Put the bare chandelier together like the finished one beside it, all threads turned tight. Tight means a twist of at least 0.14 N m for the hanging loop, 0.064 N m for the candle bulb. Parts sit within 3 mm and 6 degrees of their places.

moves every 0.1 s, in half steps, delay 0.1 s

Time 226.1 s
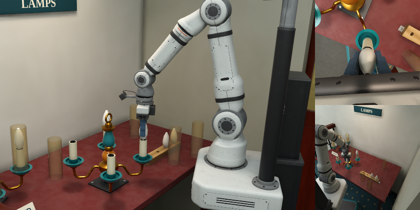C518 R494652618500600500509500600033e555526597

hold
R501500498500498500512
R501500498500490500500
R501500498500452500500
R500500500500412500500
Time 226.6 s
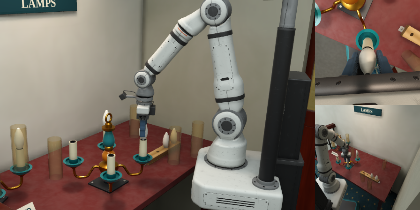C518 R494652618500600500494500600045e555526597

R499500502500392500500
R500498500500388500500
R500498500500388500500
R502500501500388500500
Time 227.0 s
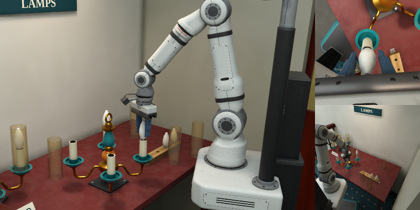C518 R494652618500600500431500572045e555526597

R500500500500388500500
R500500500500390500500
R500500500500390500500
R502500501500388500500
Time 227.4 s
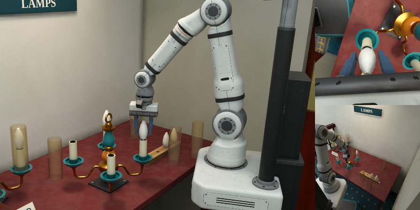C518 R494652618500600500400500499045e555526597

R500500500500388500500
R500500500500388500500
R500500500500388500500
R500500500500390500500
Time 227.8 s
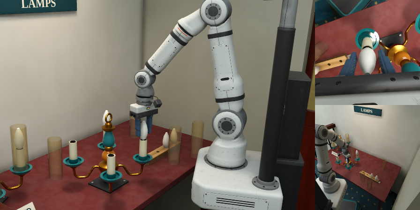C518 R494652618500600500442500419045e555526597

R500498500500390500500
R500498500500388500500
R499500502500388500500
R500500500500388500500
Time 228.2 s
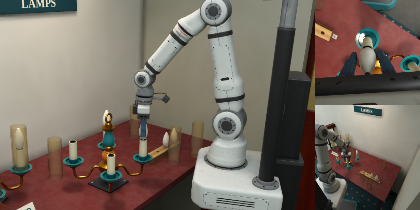C518 R494652618500600500510500400045e555526597

R500500500500390500500
R500500500500390500500
R500500500500388500500
R500500500500388500500
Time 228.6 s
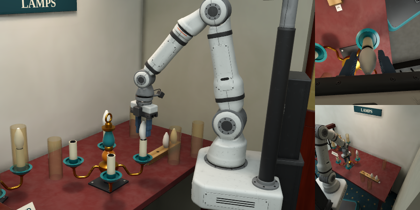C518 R494652618500600500579500439045e554526597

R500500500502388501500
R500500500500388500500
R501498498500390500500
R500500500500390500500
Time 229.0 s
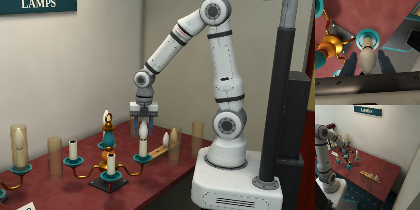C518 R494652618500600500598500517045e554526597

R500500500500388500500
R500500500500396500484
R500500500500432500500
R500500500500478500500
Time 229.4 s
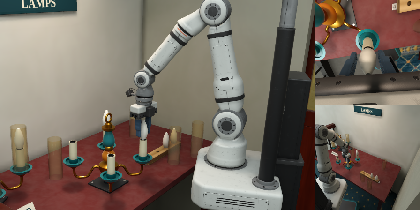C518 R494652618500600501559500581044e554526597

R500500500500536500500
R498500499500582500500
R498500499499604502500
R498500499499608502494
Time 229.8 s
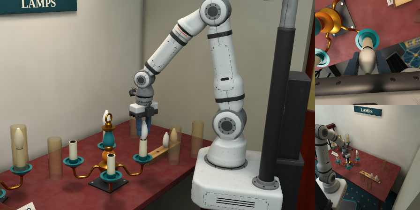C518 R494652618500600500582500557033e554526597

R498500499500608500500
R498500499500608500500
R498500499500608500500
R498500499500606500500
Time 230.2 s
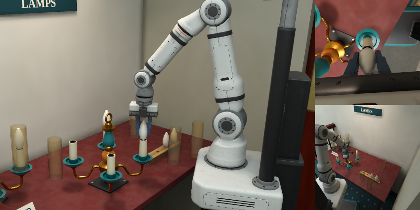C518 R494652618500600500598500481033e554526597

R498500499500606500500
R498500499500606500500
R498500499500608500500
R498500499500608500500
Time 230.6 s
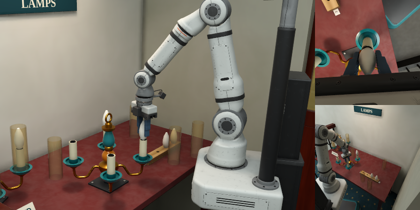C518 R494652618500600500548500412033e554526597

R498500499500606500500
R498500499500606500500
R499500502500608500500
R499500502502608501500
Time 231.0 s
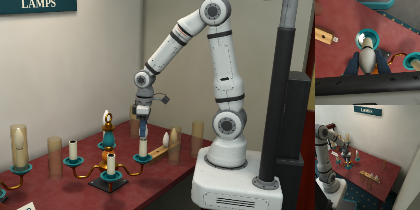C518 R494652618500600500472500404033e554526597

R500500500502606501500
R500500500500606500500
R500500500500606500500
R500500500500606500500
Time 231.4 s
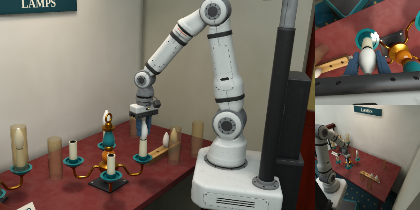C518 R494652618500600500417500444033e554526597

R500500500500606500500
R500500500500604500500
R500500500500590500500
R500500500500576500500
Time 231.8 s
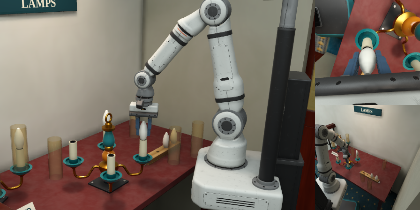C518 R494653618500600500401500517033e554526597

R500500500500570500500
R500500500500566500500
R500500500500542500500
hold
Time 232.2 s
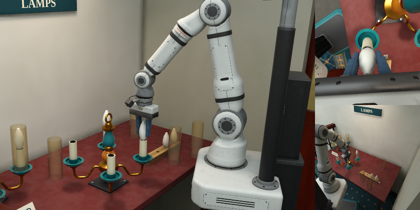C518 R494653618500600500419500559034e554526597

hold
R500500500499504502514
hold
hold
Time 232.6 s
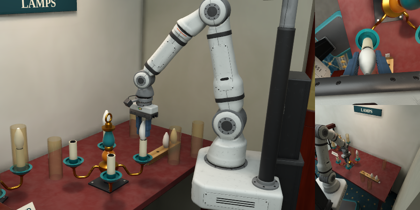C518 R494653618500600500421500562038e554526597

R500498500
R500494500
R500474500
R500454500
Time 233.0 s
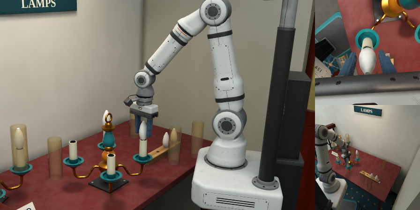C518 R494652618500600500422500563047e555526597

R501444503500498500500
R503450508500496500500
R511468532500492500500
R522488560500488500510
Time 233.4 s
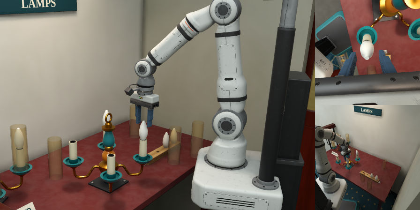C518 R495641620500600500421500561047e562524594

R528502582500484500500
R534512595501484498500
R536518600501484498500
R536524600500484500500
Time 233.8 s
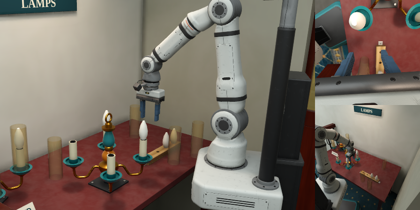C518 R501642638500600500414500552057e562525597

R534526599502484501500
R535530597503484499500
R535534597503484499500
R535536597501484498500
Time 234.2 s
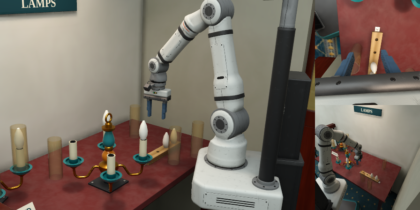C518 R509648661500600500408500540057e556528610

R534540595500484500500
R534546593502484501500
R533552590503486499500
R530556587503486499500
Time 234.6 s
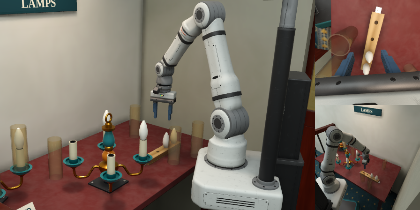C518 R515656679500600499405500531057e553532622

R528566577502486501500
R524574565500486500500
R515568544501490498500
R508556524503494499500
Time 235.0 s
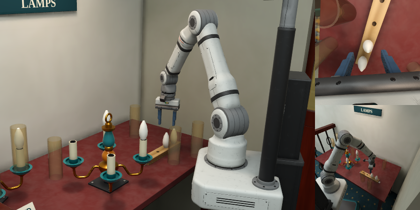C518 R521671694500600499402500521057e549540639

R503530508502496501500
R502510501
hold
hold
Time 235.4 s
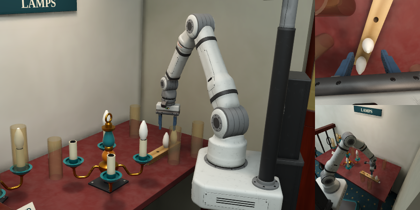C518 R521676696500600500402500518057e547545645

R498516499
R500534500
R500548500
R500554500
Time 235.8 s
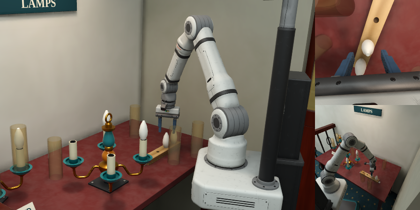C518 R521682696500600500402500519057e546548648

R500552500
R500548500
R500538500
R500528500
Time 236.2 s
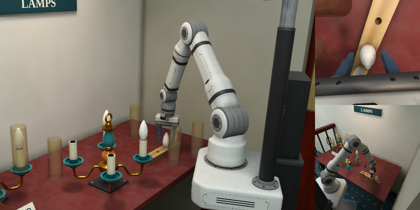C518 R521692696500600500402500519057e543553653

R500514500
hold
hold
R500500500500500500471
R500500500
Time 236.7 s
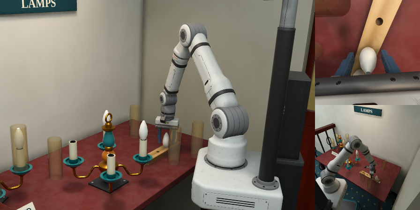C518 R521695696500600500402500519057e542555655

hold
hold
hold
hold
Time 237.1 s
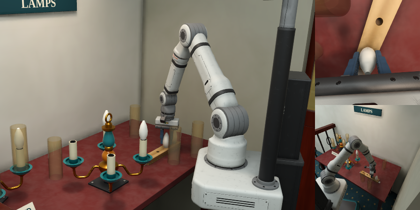C518 R521695696500600500402500519033e542555655

hold
R500500500500500500495
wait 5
R500480500
R500456500
R498434495500496500500
R491424490500490500500
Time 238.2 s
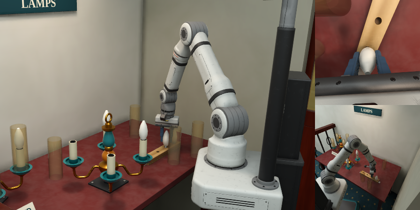C518 R521690696500600500402500519032e543552653

R476414478500482500500
R464408466500478500500
R453410456500474500500
R446416451498472499500
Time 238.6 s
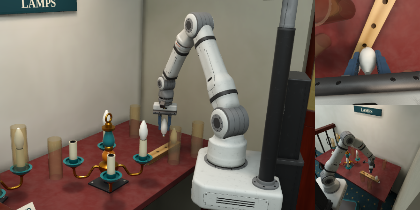C518 R517672692500600501400500507032e546542640

R441422447498472499500
R438426444498472499500
R435432440500472500500
R434436440499472502500
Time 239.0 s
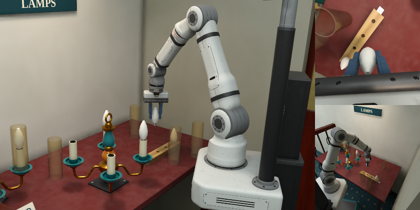C518 R504655680500600500401501486032e547534626

R431440436499470502500
R431442436498470499500
R429446435498470499500
R427448435499470502500
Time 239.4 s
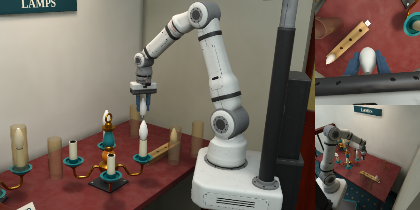C518 R488640665501600500407501462032e546531613

R426450432499470502500
R426454430500470500500
R425460430498470499500
R423464429498468499500
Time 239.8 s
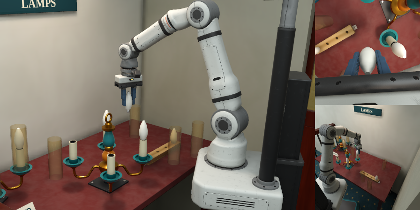C518 R472630650500600501418501443032e543530607

R423466429499468502500
R421470428499468502500
R421474428499466502500
R419482427498466499500
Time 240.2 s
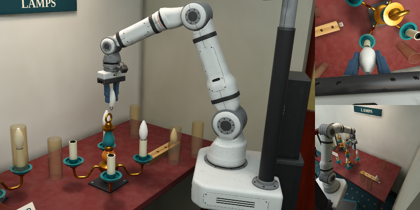C518 R458624636500600500432500427032e538532604

R418490425498466499500
R418500425500464500500
R422516426499464502500
R426534430499464502500
